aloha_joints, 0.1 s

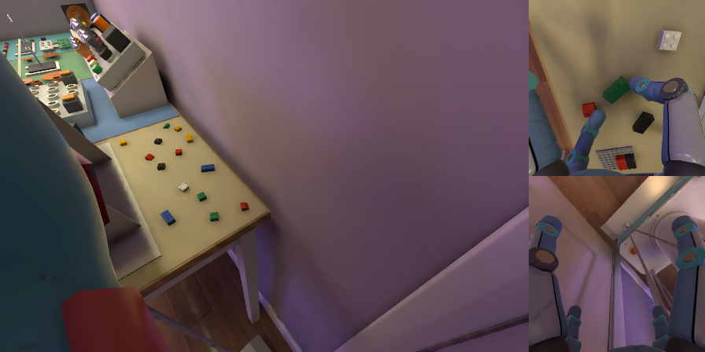R joints 12 39 -86 97 -164 60 172, 122 -222 671, -1 0 -100, 0 100 0, 126, tips 0 -73 123, 72 0 123, 0 72 123, -72 0 123. L joints -4 90 -120 108 -65 -38 4, -155 528 834, 1 0 -100, 81 59 0, 40, tips 0 27 124, 96 0 108, 0 -27 123, -96 0 108. Torso joints 591. Base. Head 47 45. Camera 131 59 1188, 48 52 -71, 73 -68 0
[-0.063, 1.566, -2.087, 1.888, -1.128, -0.658, 0.073, 0.32, 0.000, 0.027, 0.124, 0.096, 0.000, 0.108, 0.000, -0.027, 0.123, -0.096, 0.000, 0.108, 0.202, 0.675, -1.508, 1.695, -2.861, 1.043, 3.006, 1.00, 0.000, -0.073, 0.123, 0.072, 0.000, 0.123, 0.000, 0.072, 0.123, -0.072, 0.000, 0.123, 0.591, 0.000, 0.000, 0.000, 0.820, 0.785]

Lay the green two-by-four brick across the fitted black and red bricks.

[-0.066, 1.530, -2.076, 1.853, -1.113, -0.654, 0.078, 0.32, 0.000, 0.027, 0.123, 0.096, 0.000, 0.109, 0.000, -0.027, 0.123, -0.097, 0.000, 0.109, 0.202, 0.675, -1.508, 1.695, -2.861, 1.043, 3.006, 1.00, 0.000, -0.073, 0.123, 0.072, 0.000, 0.123, 0.000, 0.072, 0.123, -0.072, 0.000, 0.123, 0.591, 0.000, 0.000, 0.000, 0.818, 0.784]
